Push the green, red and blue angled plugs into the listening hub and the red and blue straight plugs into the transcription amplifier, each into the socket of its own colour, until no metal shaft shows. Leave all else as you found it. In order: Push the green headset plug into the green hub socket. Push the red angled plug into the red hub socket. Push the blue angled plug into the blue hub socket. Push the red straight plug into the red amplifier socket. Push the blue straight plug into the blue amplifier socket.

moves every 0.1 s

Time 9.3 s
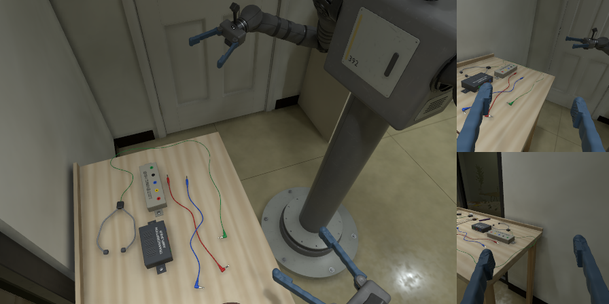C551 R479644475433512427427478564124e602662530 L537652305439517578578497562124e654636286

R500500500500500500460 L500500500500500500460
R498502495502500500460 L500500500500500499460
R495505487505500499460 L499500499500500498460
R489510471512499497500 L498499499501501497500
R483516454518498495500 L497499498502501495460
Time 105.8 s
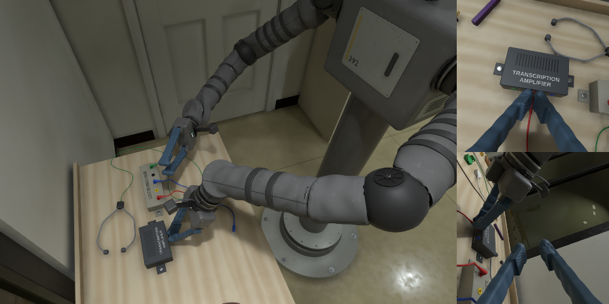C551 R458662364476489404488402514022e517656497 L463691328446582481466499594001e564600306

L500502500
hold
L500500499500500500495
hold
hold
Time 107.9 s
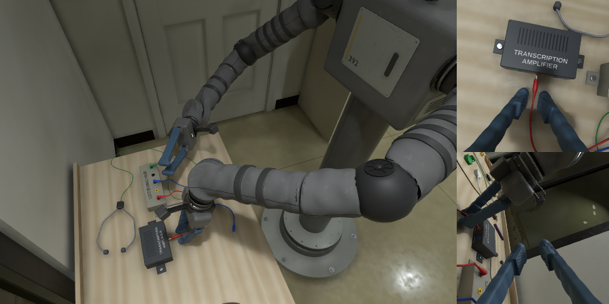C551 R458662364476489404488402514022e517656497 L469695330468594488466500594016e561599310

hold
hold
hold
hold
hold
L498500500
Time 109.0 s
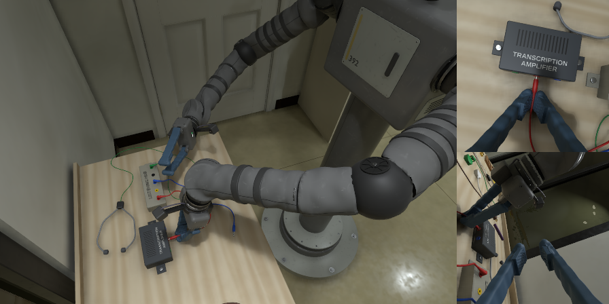C551 R458662364476489404488402514022e517656497 L468696330469594489465500594003e559600311

hold
hold
hold
L495498497
L498498499
L500498499
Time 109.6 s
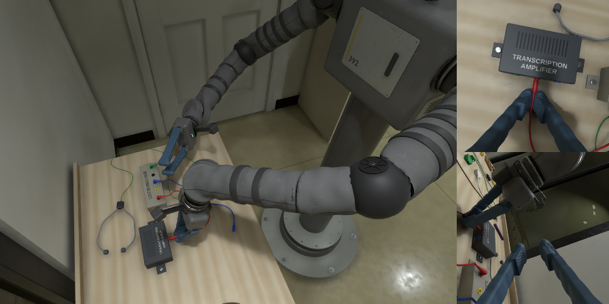C551 R458662364476489404488402514022e517656497 L467696330469594489465500594003e559600312

L501498500
hold
R500500500
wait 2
L501499500500500501510
L501499500500500501508
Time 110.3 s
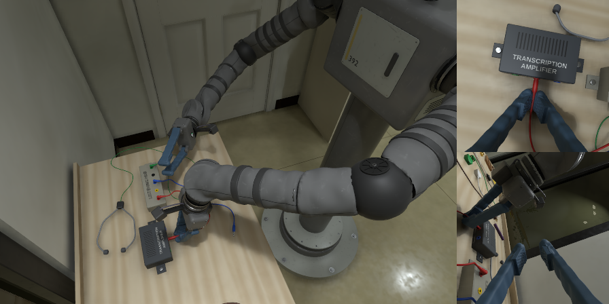C551 R458662364476489404488402514022e517656497 L467696330468594489466500594003e560600311

hold
hold
hold
hold
R500500500 L501498500
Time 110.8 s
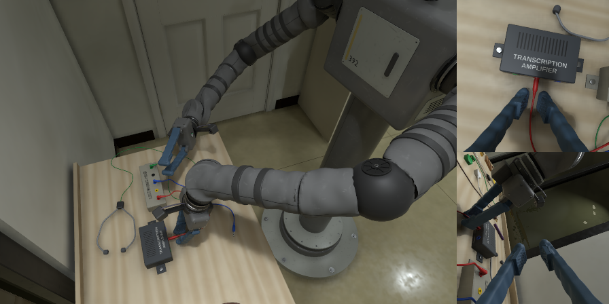C551 R458662364476489404488402514022e517656497 L468695330468594489466500594014e560600310

L502493501
L507485502499496499508
L515476504499489499500
L527471508497477498500
L540468511495463498500
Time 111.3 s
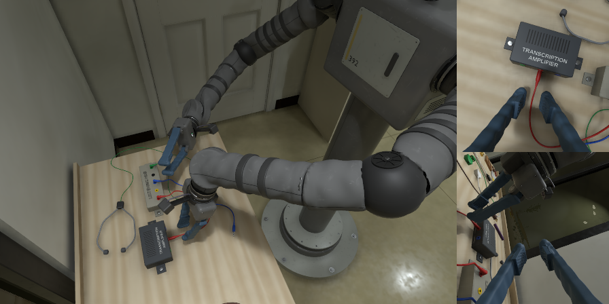C551 R458662364476489404488402514022e517656497 L473688332471594483452501588022e561594309

L551474514493452500500
L558484515491445502500
L561498515488443505500
L561512515486443507500e479498534
L555518514486450508500
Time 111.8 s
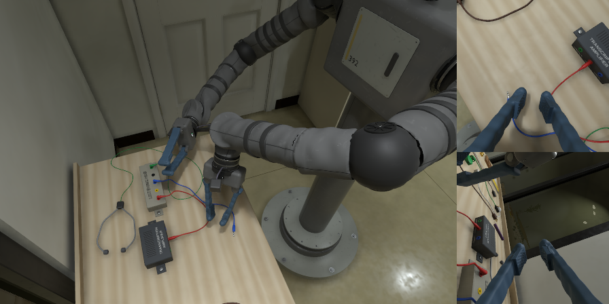C551 R458662364476489404488402514022e517656497 L496684338489589455406505533022e557585316

L544518511487461508500
L529513507491474506500
L516508504494486503500
hold
hold
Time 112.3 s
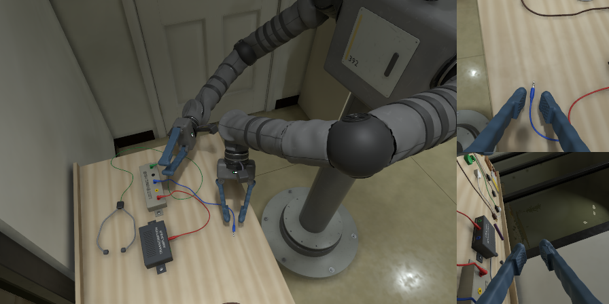C551 R458662364476489404488402514022e517656497 L505689340498583444400500504022e552588323

hold
L500500501
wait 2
L500501499501500500495
L500503498
L500506495
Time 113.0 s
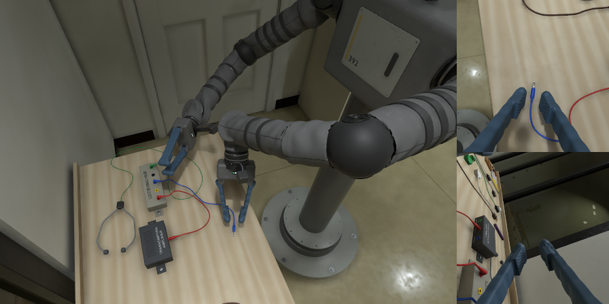C551 R458662364476489404488402514022e517656497 L505689340498583444400500503018e552589323

L500508493500499500500
L499510491
L499511490
L499512491
L500513493
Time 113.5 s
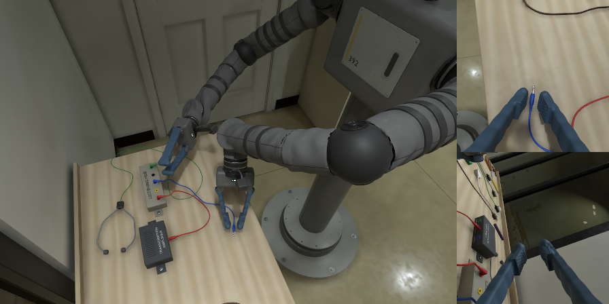C551 R458662364476489404488402514022e517656497 L505693336499583444400500502017e552591322

L500512495
L500509497
hold
L500503499
L500502499500500500492
L500502499500500500492
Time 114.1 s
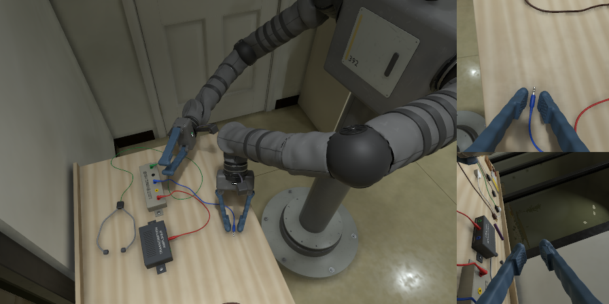C551 R458662364476489404488402514022e517656497 L505695336499583444400500502017e553593322

L500502499500500500492
hold
L500502499500500500493
hold
hold
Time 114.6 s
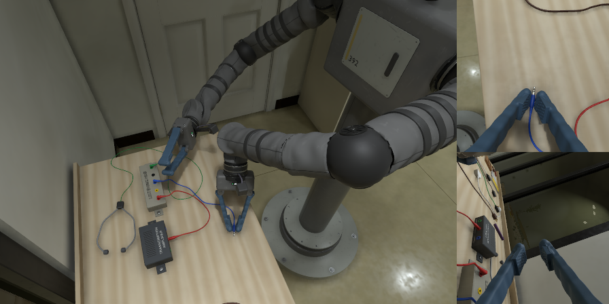C551 R458662364476489404488402514022e517656497 L505695336499583445400500502007e553593322

hold
hold
hold
hold
hold
L500497499
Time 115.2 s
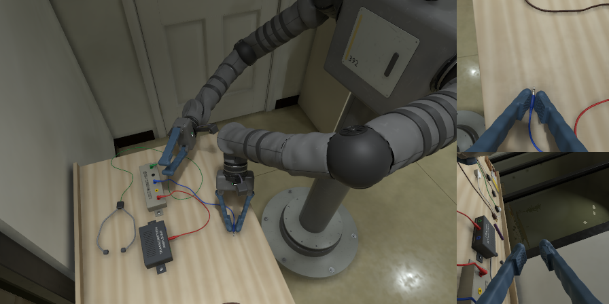C551 R458662364476489404488402514022e517656497 L505695336499583445400500502005e553593322

L500491499500501499500
L496483500502507498500
L491479501505516496500
L481477503510530493500
L475479504514542492500
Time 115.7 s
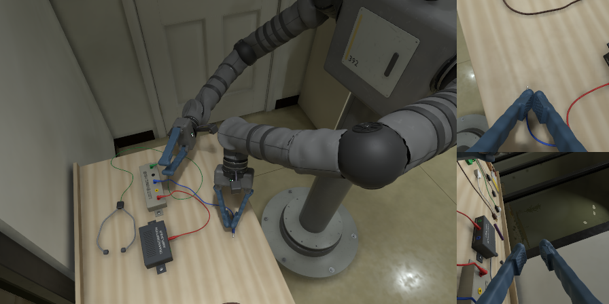C551 R458662364476489404488402514022e517656497 L501689336492587451403504523000e555588318

L478486503511536493500
L487492502507523497500
hold
hold
hold
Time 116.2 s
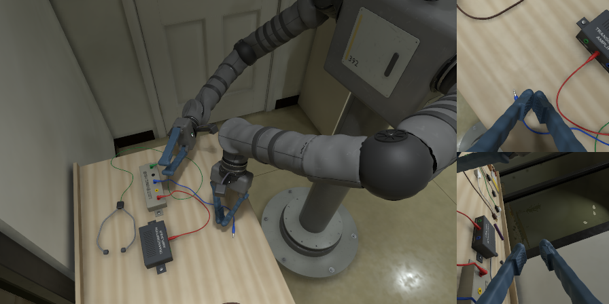C551 R458662364476489404488402514022e517656497 L497686336485591461412505548000e559585312

hold
L503501501498494501522
L508503503495487502500
L515506506490475505500
L520508508485467507500
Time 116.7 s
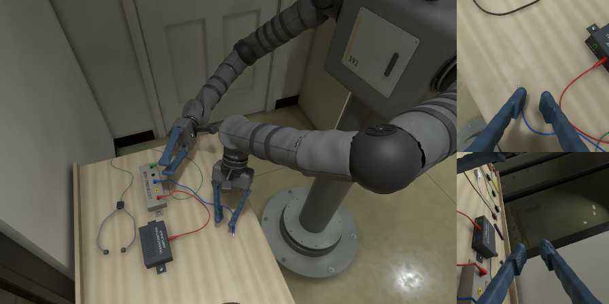C551 R458662364476489404488402514022e517656497 L500687337489588454406505532022e557586315

L519508507485467508500
L515506507487473507500
L510503504491483505500
hold
hold
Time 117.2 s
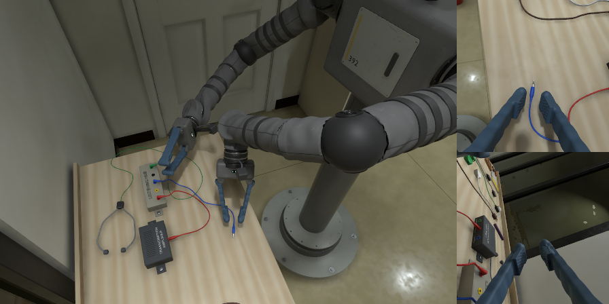C551 R458662364476489404488402514022e517656497 L505689340498580440400500503022e550589326

hold
hold
L500501498500501500495
L500503496
L500505493
L500507491501501500500
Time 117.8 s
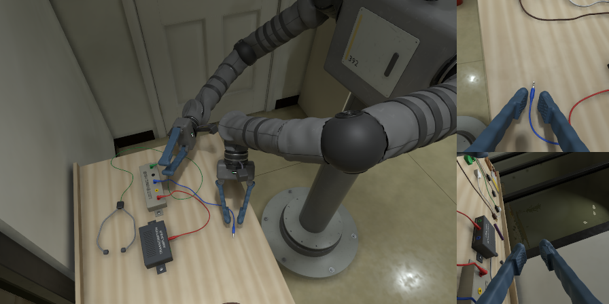C551 R458662364476489404488402514022e517656497 L505690339498580440400500504017e551590326

L499509489
L499511488
L499512489500501500500
L500513491
L500511494
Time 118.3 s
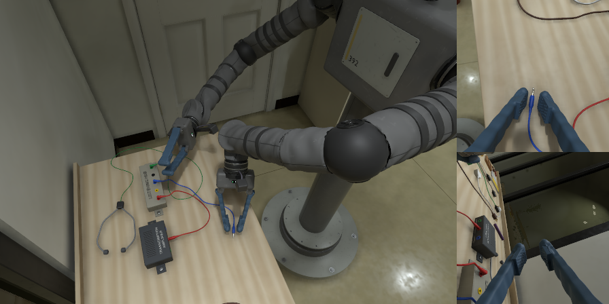C551 R458662364476489404488402514022e517656497 L504694334497580440400500505017e552592324

L500508497
hold
L500503498
L500503498500500500492
L500503498500500500492
L500503498500500500492
hold
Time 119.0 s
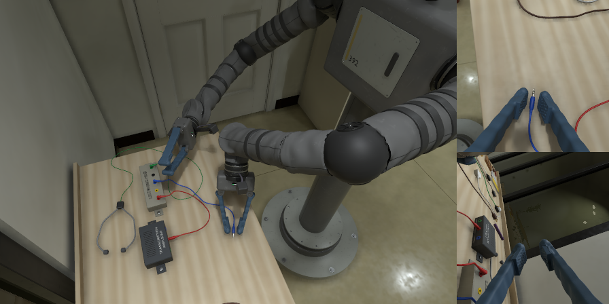C551 R458662364476489404488402514022e517656497 L505695334497580440400500505010e552593323

L500502499500500500490
hold
hold
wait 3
L500497499
L499492499500501499500
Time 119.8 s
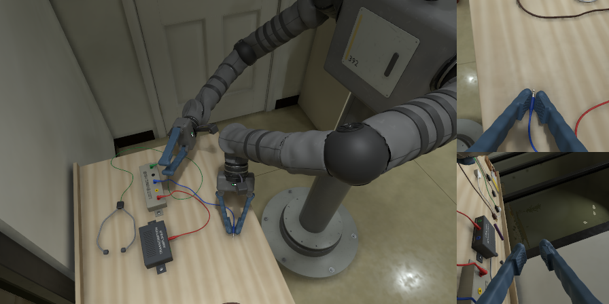C551 R458662364476489404488402514022e517656497 L505695334497580440400500505005e552593323

L496484500502507498500
L490477502506515496500
L482477504511529493500
L473479506515543491500
L468482507516554491500
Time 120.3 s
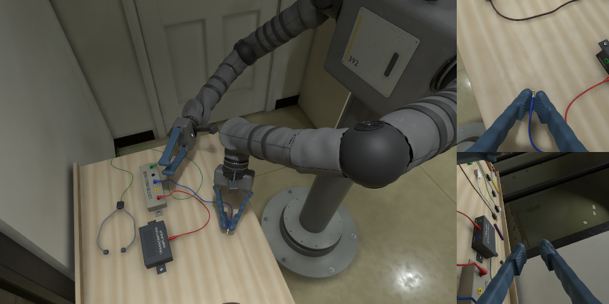C551 R458662364476489404488402514022e517656497 L500688334488586450405505531005e556586317

L465483508515560494500
L464486509513563498500
L463489509511564502500e533502462
L463494509509565507500e531510465
L464498508506564512500e528517470
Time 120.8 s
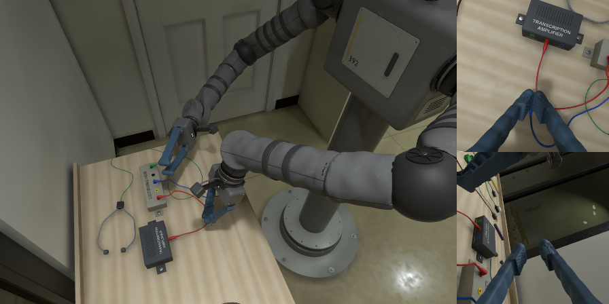C551 R458662364476489404488402514022e517656497 L486683338465593487462499592000e568585302

L466501507504560516500
L469503507502554518500e519523482
L478502504501537514500e512517489
L488501502501521509500e506510494
hold
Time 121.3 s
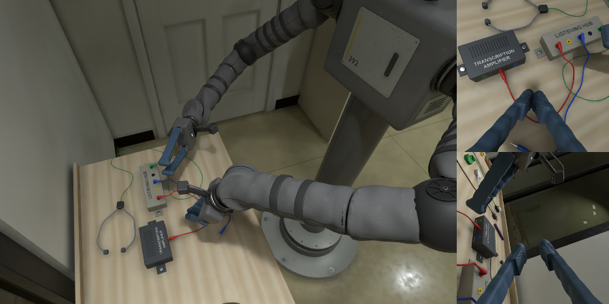C551 R458662364476489404488402514022e517656497 L475684340451585518527495596000e574591295

hold
hold
hold
L505499499500493498522
L511498499499483495500
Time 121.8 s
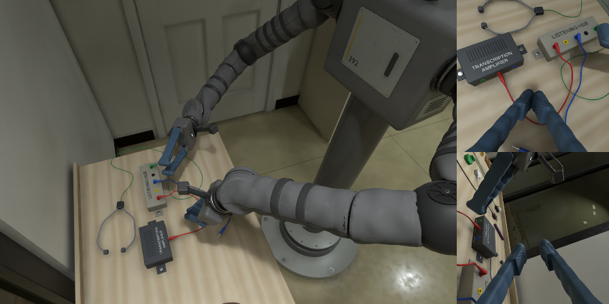C551 R458662364476489404488402514022e517656497 L475684340450585519528495596000e575592295

L521496499498468493500e497491503
L529496497496454492500e492491508
L534498495495444494500e484492515
L537502495494438498500e474487526
L538510495493437503500e466493535
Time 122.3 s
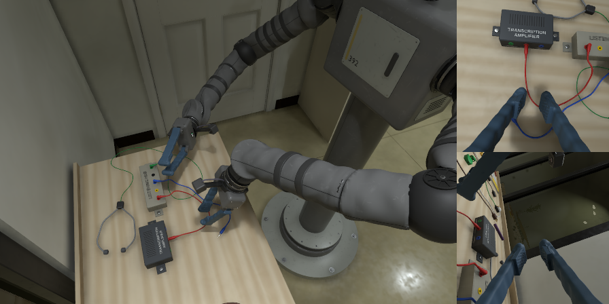C551 R458662364476489404488402514022e517656497 L486683339456589488469498595022e571588298

L538516495491439506500
L532516496491449508500
L525513497492461507500
L516508498495476505500
hold
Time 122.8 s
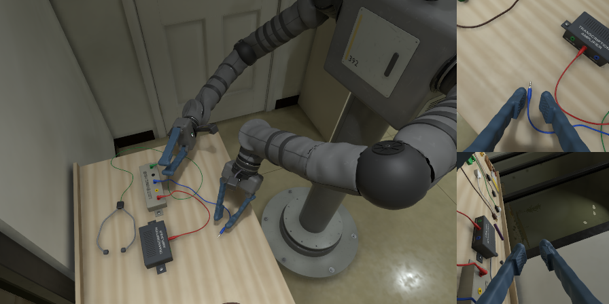C551 R458662364476489404488402514022e517656497 L498688338468583454418500557022e560590311

hold
L501501500499499500500
hold
hold
L499501499500500500495
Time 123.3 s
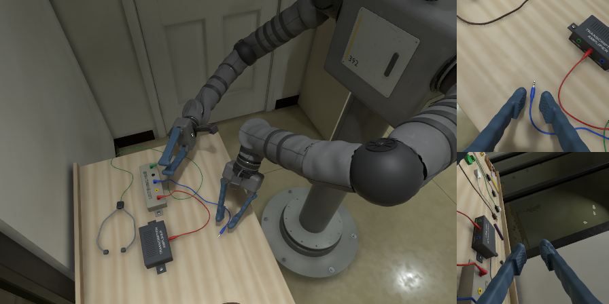C551 R458662364476489404488402514022e517656497 L499689338469582452415500553022e559590312

L498502497
L497505495
L496508494500501500500
L495510493
L494511492
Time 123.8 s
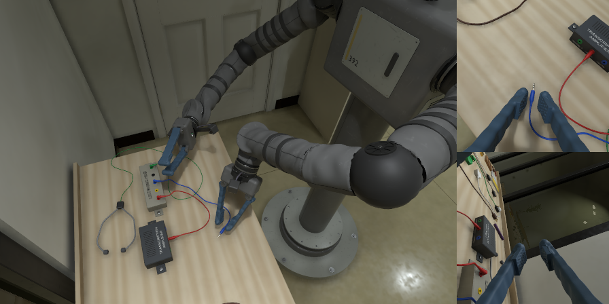C551 R458662364476489404488402514022e517656497 L497691336469582452416500554017e559592311

L495513492
L496513493
L497511495
L498508497
L499505499
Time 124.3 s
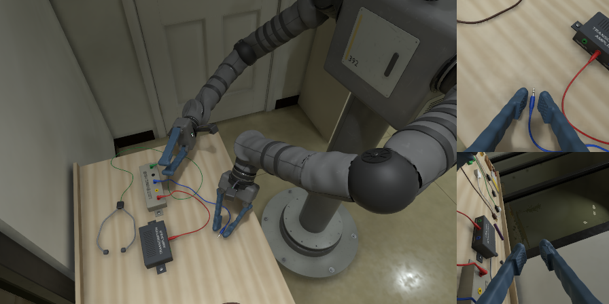C551 R458662364476489404488402514022e517656497 L496695334469582452416500554017e559595311

L499505499500501500492
L499505499500501500492
L499505499500501500492
L500504499500500500494
hold
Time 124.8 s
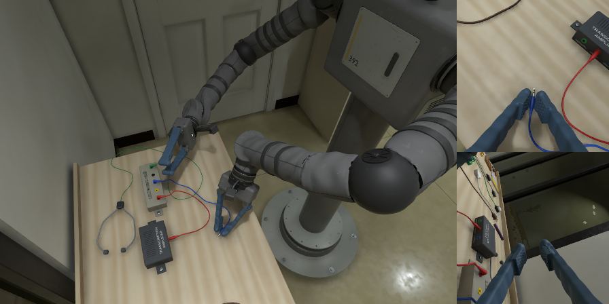C551 R458662364476489404488402514022e517656497 L496695334469582452416500555006e559595311

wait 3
L500502499
L500499499
L500495499
L500491500500501500500
L498489501500504499500
L495490502501507498500
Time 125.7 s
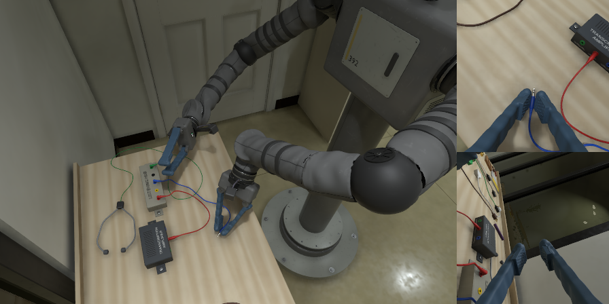C551 R458662364476489404488402514022e517656497 L496693334468582452417500556006e560594310

L492493502502512497500
L489495503503517496500
L488497504503520495500
L487498504504521495500
L487498504503522496500
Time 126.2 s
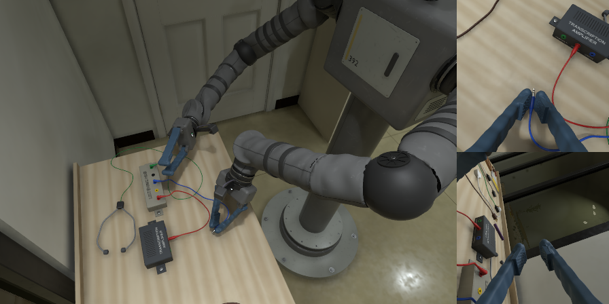C551 R458662364476489404488402514022e517656497 L492691335464585462431503572005e563592307

L487498503503522497500e511496488
L487498503503523498500e510496488
L488499504503522498500
L488499504503522499500
L488498504503522499500
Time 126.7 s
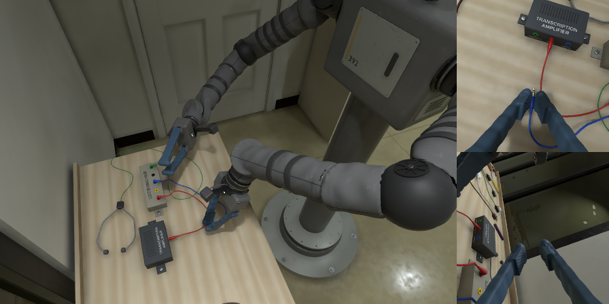C551 R458662364476489404488402514022e517656497 L487691336458588478456502590005e567591302

L487498504502523500500
L487498504502523500500
L487498504502523501500
L488498504502522502500
L488498504502522503500
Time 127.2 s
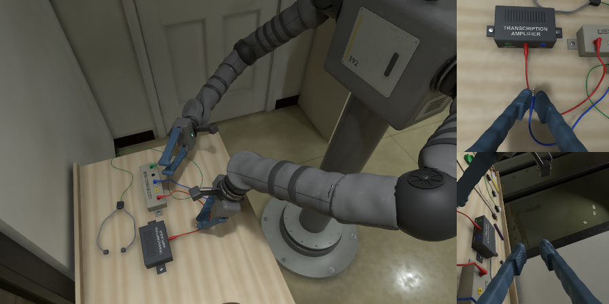C551 R458662364476489404488402514022e517656497 L482690338454589494486500599005e570591299

L488498504501522503500
L488498504501522503500e504500496
L488498504501522504500e503500497
L488498504501522504500
L487498504501522505500
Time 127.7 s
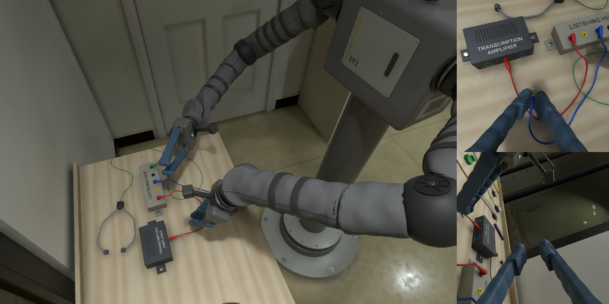C551 R458662364476489404488402514022e517656497 L477690339451587510517498599005e572592297

L487498504501522506500
L488497504501521507500
L490497502501517506500
L493498501500512505500
L495499501500507503500
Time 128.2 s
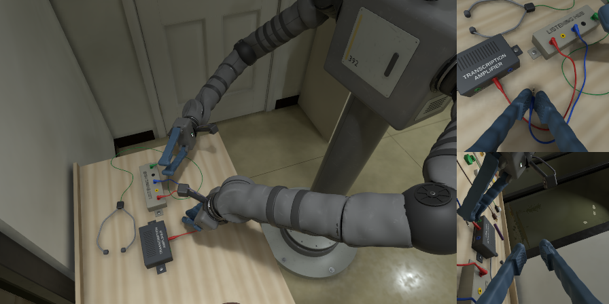C551 R458662364476489404488402514022e517656497 L473689341449583524542500591005e573596296

hold
hold
hold
hold
L500501499500498500500
L499501499500495499500
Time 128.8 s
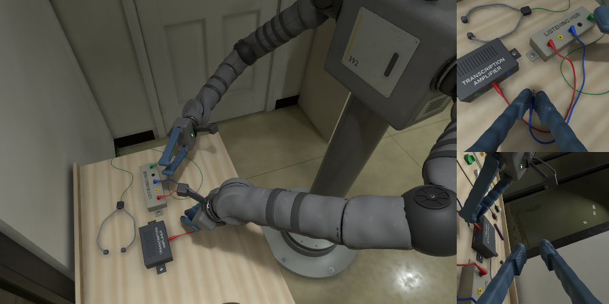C551 R458662364476489404488402514022e517656497 L472689341449582525544500590005e574596296

L497502499500490498500
L495503498500485497500
L494503497499481497500
L493503497499479497500
L493503496499478498500
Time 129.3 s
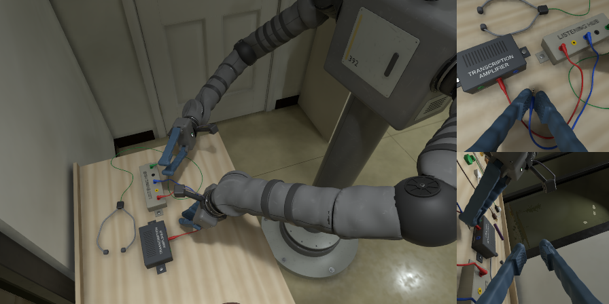C551 R458662364476489404488402514022e517656497 L470690340448584514526499597005e570594299

L493503496499478499500e486497514
L493503496499478500500
L492503497499478500500
L492503497499478501500
L492503497500478501500
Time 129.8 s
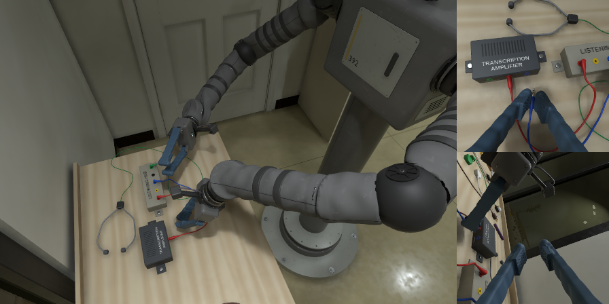C551 R458662364476489404488402514022e517656497 L467691339447584498496500600005e565594304

L493503497500478502500
L493503497500479502500
L493502496499483502500
L492502496499487502500
L492501496
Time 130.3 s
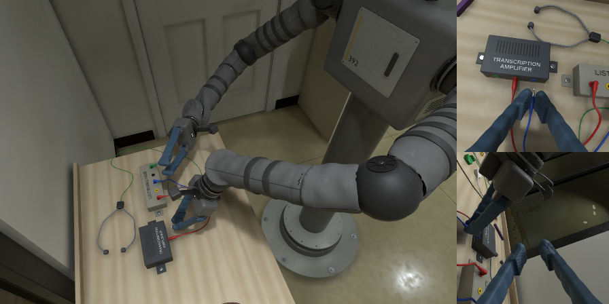C551 R458662364476489404488402514022e517656497 L464692337447583483470500595005e561597309

L492501497
L492500498
L493500498
hold
L496500499
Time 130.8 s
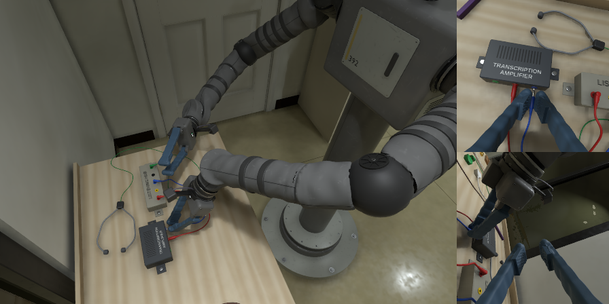C551 R458662364476489404488402514022e517656497 L461692336447583481467500594005e559598311

L498500499
hold
hold
L498500499500499500500
L497500499
L495500499
